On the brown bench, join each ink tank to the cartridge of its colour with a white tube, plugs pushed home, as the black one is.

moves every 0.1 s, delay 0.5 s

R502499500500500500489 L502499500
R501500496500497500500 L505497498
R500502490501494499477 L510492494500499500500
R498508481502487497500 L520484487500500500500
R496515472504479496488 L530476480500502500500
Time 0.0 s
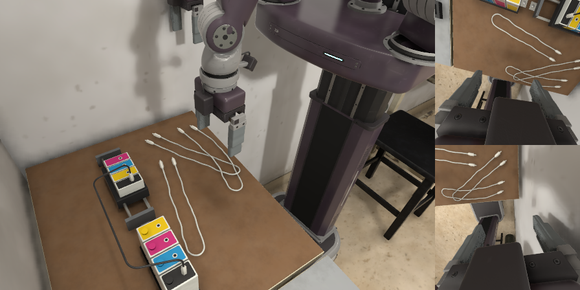C543 R479588455501600500439500579094e507467458 L501606366501600500439500579094e537489374

R495522465505474496500 L538471476500503500500
R494529459505472496488 L542467473500503500500
R494535456506472496500 L544466472500502500500
R492539454507473497488 L545465472
R491542454507474498500 L543467473
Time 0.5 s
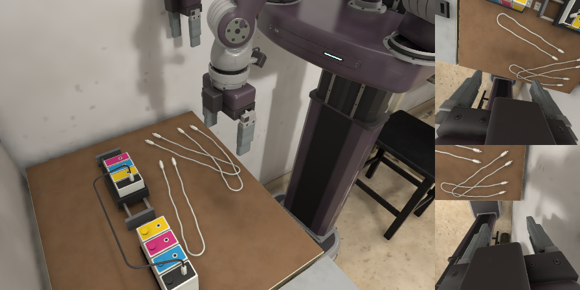C543 R477592448504600504425501566059e502470452 L509600361500600500440500580094e544483371

R490544454506475499489 L541469475499498499500
R490545455506477500500 L531476481499497499500
R490545456507479501497 L519485489500497498500
R490547457508480501500 L509493496500497498500
R489548458508480502500 L503497499
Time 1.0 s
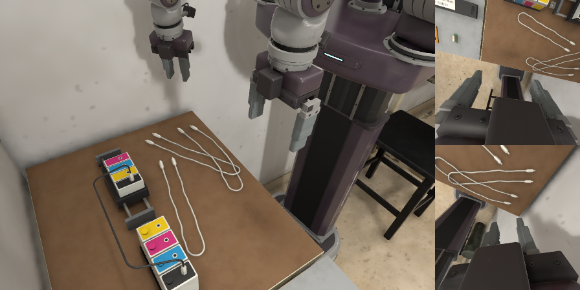C543 R472611425506598520403502523035e490489427 L531582347499600500442499581094e566469368

R489549462509481504500
R490549467509482505500
R494540477506486504500 L502499501
R497526488503492503500
R499512496
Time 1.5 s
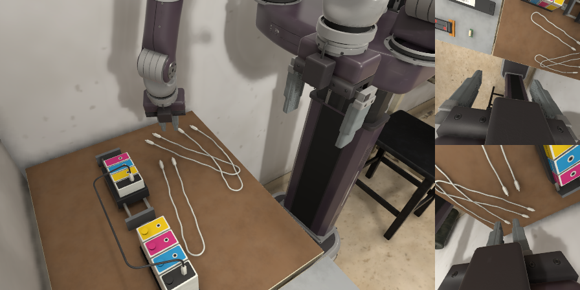C543 R466638400495593537402502481021e490519404 L539576342500600500438500578094e575465369

R499505499
hold
hold
hold
R501499501
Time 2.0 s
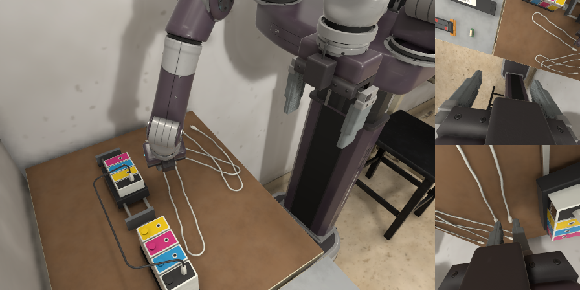C543 R464653392485589544406501466021e495543396 L540576342500600500438500578094e575465369

hold
L501498502
hold
hold
R500499502
R499501505
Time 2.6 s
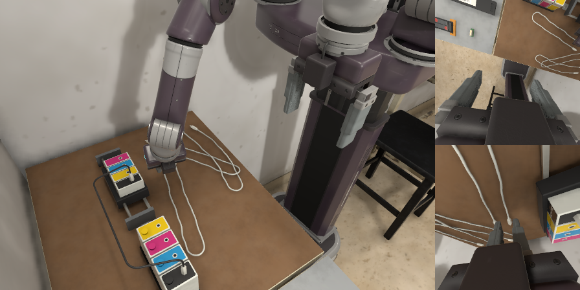C543 R464653391484589543406500466021e495543396 L540576342500600500438500578094e575465369

R497504509
R494509516
R492513522
R492515523
R494515518
R497513511
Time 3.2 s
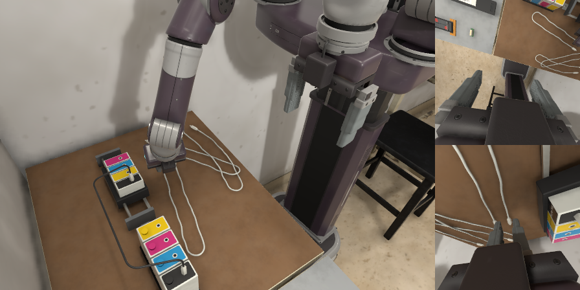C543 R463654393484589543406500466021e494544397 L540575342500600500438500579094e575464369

R499510506
R500506502
R500503501
hold
R501501501
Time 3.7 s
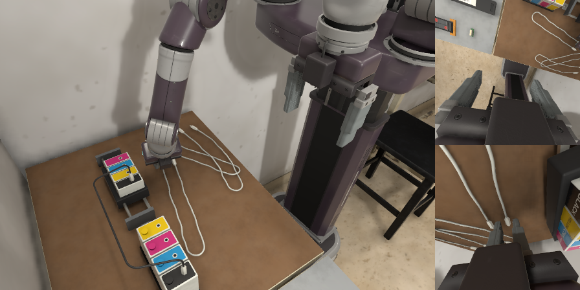C543 R459661402485589543406500466021e490549401 L540575342500600500438500578094e575464369

R500501501499500500479
hold
hold
hold
hold
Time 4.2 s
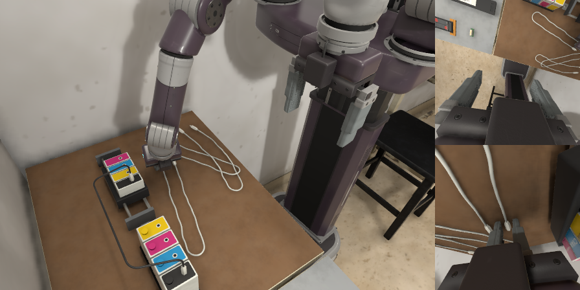C543 R459664403484589543406500466021e490551402 L540575342500600500438500578094e575464369

hold
R500495501
R500487500
R502473499497504500500
R504462496493509499500
R507462492488515498500
R508469488484520498500
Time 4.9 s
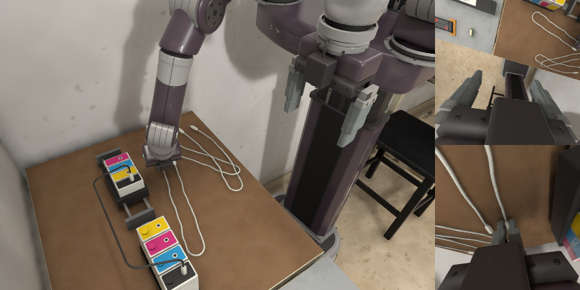C543 R459664403485589542406500466009e490550402 L540575342500600500438500578094e575465369

R509475484481523497500
R510477481479522498500
R511479476477520500500
R511479472477518502500
R510482473480514505500
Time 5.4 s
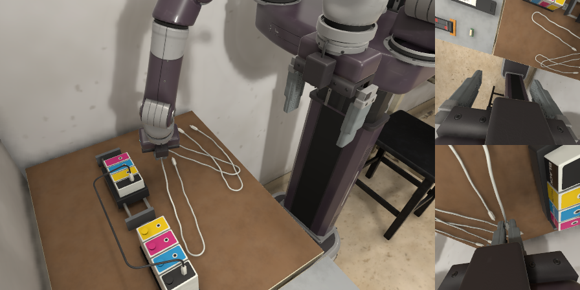C543 R461648399492595529401496485009e487530404 L540575342500600500438500578094e575464369

R508484475483511508500
R507486475485509509500e525494508 Le499499499
R507487473485507510500e536504518 Le499498499
R510487472484507510500e540510521 Le499499499
R511487470483508510500
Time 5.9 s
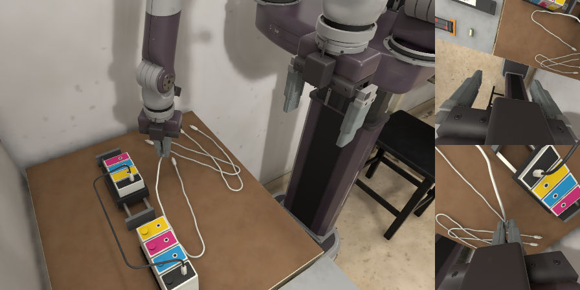C543 R466638387495600497402495518009e489515408 L540575342500600500438500578094e575464369

R511487463481510513500
R510487457480512515500
R509489457479514515500
R507491458478515514500
R505494463478516512500
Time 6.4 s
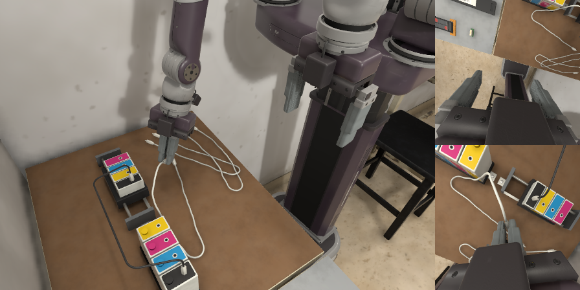C543 R470631372473591469408485538009e504515414 L540575342500600500438500578094e575464369

R502496468477517510500
R497499472477517507500
R493501475479516506500
R492504482485512504500
R493505489492506502500
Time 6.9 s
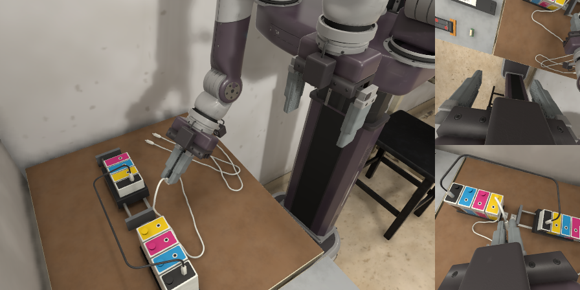C543 R473626352444568452424482563009e518525405 L540575342500600500438500579094e574464369

R496503495
R499501499499500500500
R500499501
hold
hold
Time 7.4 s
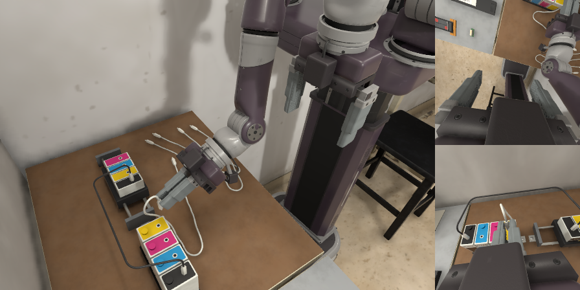C543 R470627339424544452446500584009e523541398 L540575342500600500438500579094e574464369

hold
hold
hold
R501498501
hold
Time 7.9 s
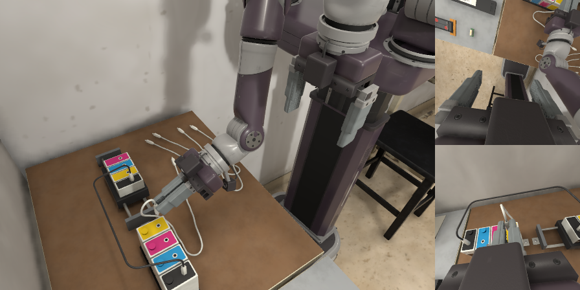C543 R469627339424544452446500584009e523541398 L540575342500600500438500578094e574464369

hold
hold
R499502502
R499506502
R499511502
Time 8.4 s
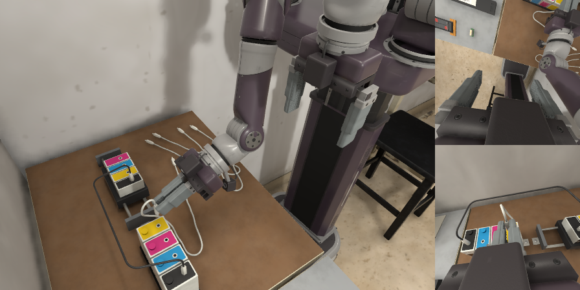C543 R469627338424544452446500584009e523541398 L540575342500600500438500578094e574464369

R499514502
R499515502
R499514502500501500500
R499512502
R500509501
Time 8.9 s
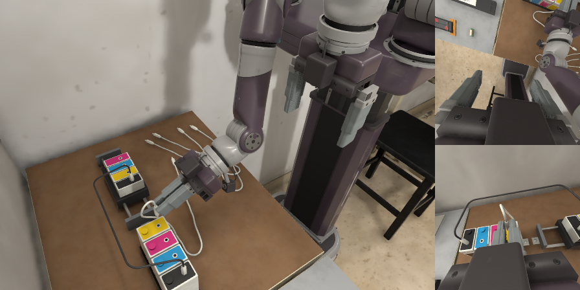C543 R469631339424544452446500584009e522544398 L540575342500600500438500579094e574464369

R501507501
R501506502
R501505502
R501505502
R501505502
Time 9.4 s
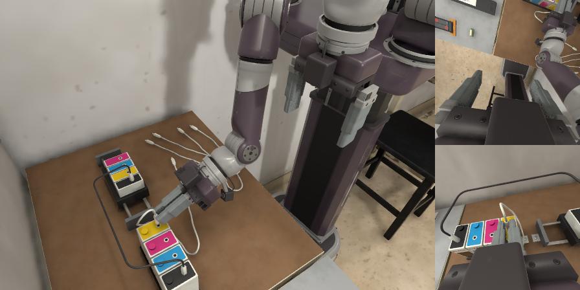C543 R468637339423544453447500585009e522551398 L540575342500600500438500579094e575464369

hold
hold
hold
hold
hold
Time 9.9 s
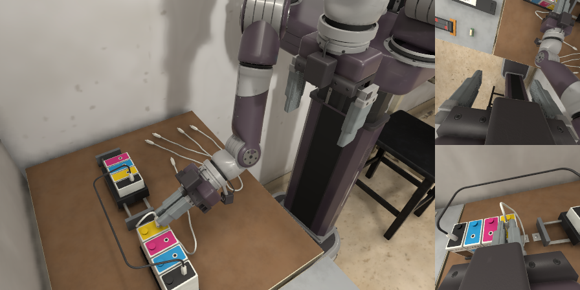C543 R468639339423542452447500585009e522553398 L540575342500600500438500579094e574464369

R501506502
R501508502
R501509502
R501508502
R501506502
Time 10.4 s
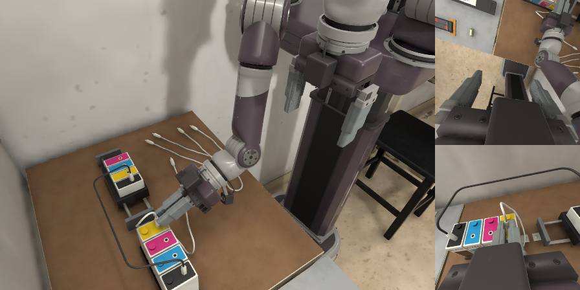C543 R468639339423542452447500585009e522553398 L540575342500600500438500579094e574464369

hold
hold
hold
hold
hold
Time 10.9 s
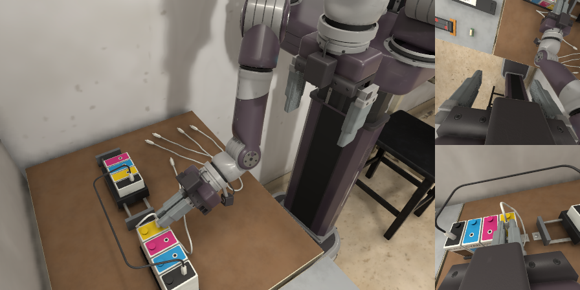C543 R468640339423542452447500585009e522555398 L540575342500600500438500579094e574464369

hold
R500503502
R500500502
R500499501
R500498501
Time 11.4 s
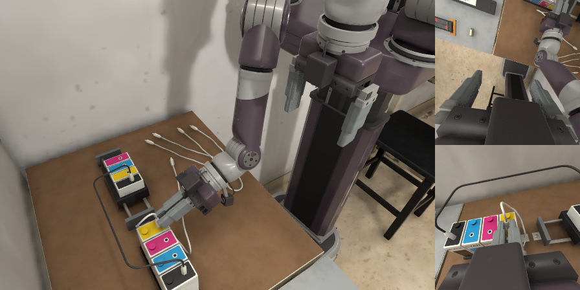C543 R468640339423542452447500585009e522555398 L540575342500600500438500579094e574464369

hold
R500497501500500500510
R500497501499500500508
hold
hold
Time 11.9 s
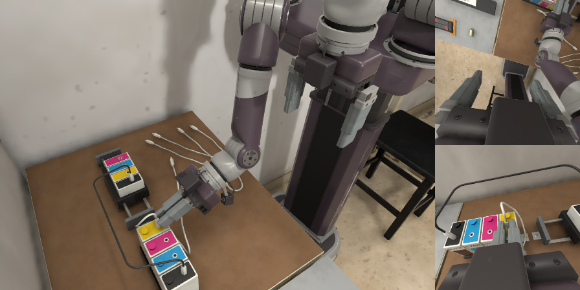C543 R468640339424544453447500585009e522554398 L540575342500600500438500578094e574464369

R501500502
hold
hold
hold
hold
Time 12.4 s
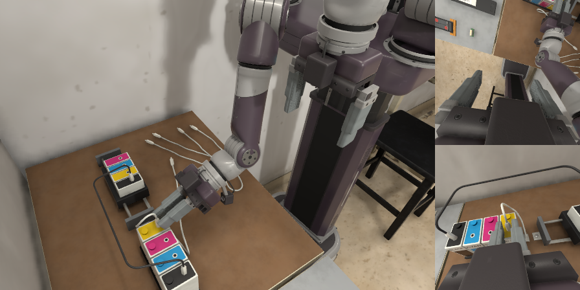C543 R468639339424544452447501585017e522553398 L540575342500600500438500578094e575464369

hold
R500499502
hold
hold
hold
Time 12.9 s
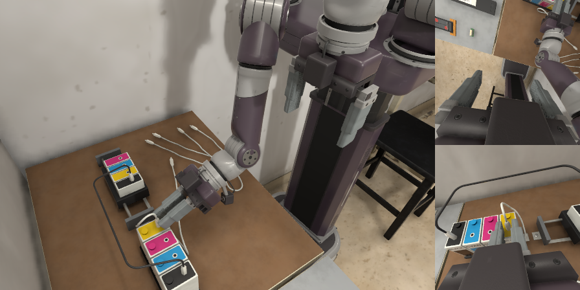C543 R468639339424544452447501585017e522553398 L540575342500600500438500579094e575464369

hold
hold
hold
hold
hold
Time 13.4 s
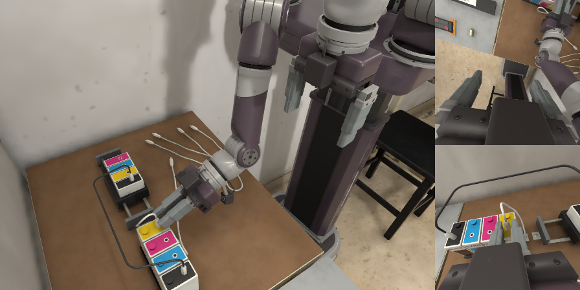C543 R468639339424544452447501585017e522553398 L540575342500600500438500579094e574464369

hold
hold
hold
hold
hold
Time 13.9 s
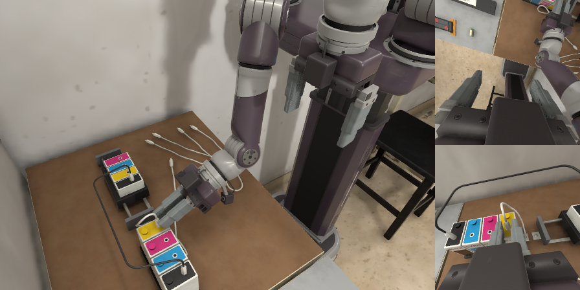C543 R468639339424544452447501585017e522553398 L540575342500600500438500579094e574464369

hold
R504497504e503498504
R509494507
R517488511 Le502502501
R522485515502499500500
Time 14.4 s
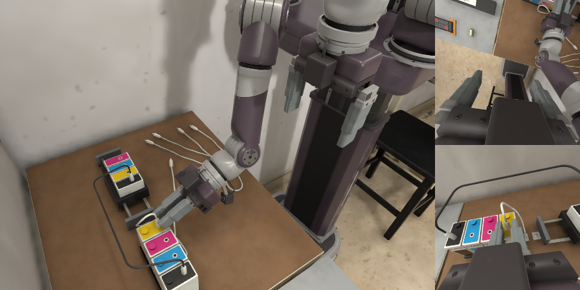C543 R468639339424544452447501585017e522553398 L540575342500600500438500579094e574464369

R517487520508493497500
R508493523514486494500
R500501526517482491500
R497506528519481488503
R496508531519482486500
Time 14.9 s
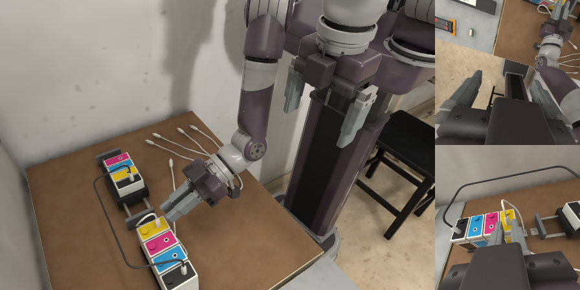C543 R475636343424544452446500584017e526547399 L540576342500600500438500579094e575465369

R495509534519483484500
R495510536520485483500
R494510536522487484500
R494508532521490487500
R494507527520492490500e478492493 Le499499500
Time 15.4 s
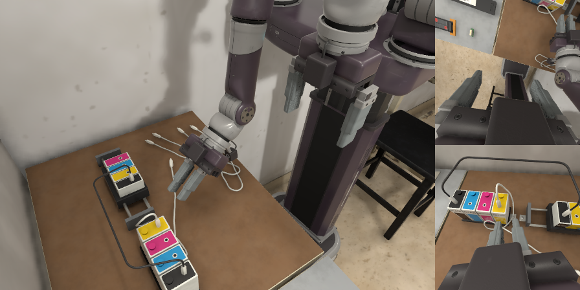C543 R476636356450570450423490563020e516531407 L540575342500600500438500579094e575464369

R495507524519493492500e472489478 Le499498499
R495507522517493493500e469490473 Le499499500
R496507521516493493500e475496480 Le500500501
R497506520516492493500e484505490
R496507521519489494500e491511494
